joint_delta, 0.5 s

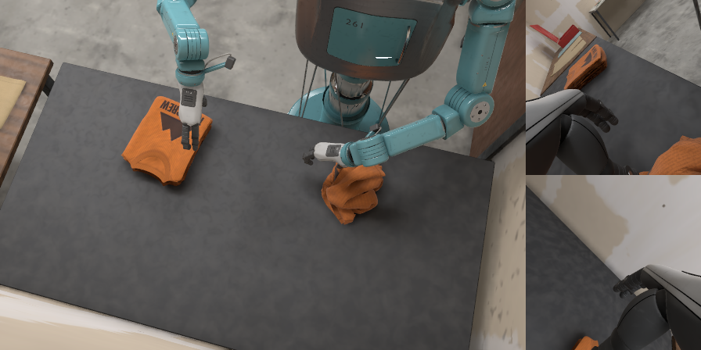R joints 17 61 1 125 55 -87 30, 425 -373 319, 0 0 -100, 100 0 0, 96, tips 15 -12 123, 21 106 124, 4 106 125. L joints 38 12 -59 86 59 -66 -42, 373 -44 86, 1 0 -100, 5 100 0, 65, tips 14 -6 124, 22 -87 126, 3 -87 126. Torso joints 438. Base. Camera 901 -85 1528, -30 -8 -95, -21 98 -2

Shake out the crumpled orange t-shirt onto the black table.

R501500499500499500500500 L433574494645414518644499t500499501i499500499m501500500
